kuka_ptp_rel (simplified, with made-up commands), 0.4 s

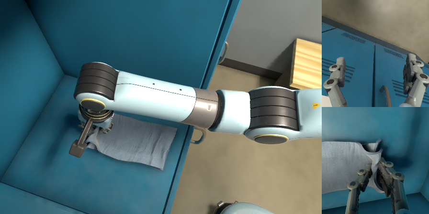R joints 55 10 48 4 -92 100, 673 -357 1036, 19 -6 -98, 94 -28 20, 8. L joints 23 0 77 0 -100 0, 501 241 879, 0 0 -100, 0 100 0, 104. Torso joints 583. Camera 540 -108 1636, -5 -46 -89, -100 4 3

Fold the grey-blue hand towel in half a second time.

R: PTP_REL {A1 -3.34, A2 -0.08, A3 5.44, A4 -1.29, A5 4.86, A6 0.91}
R: GRIP(4.2)
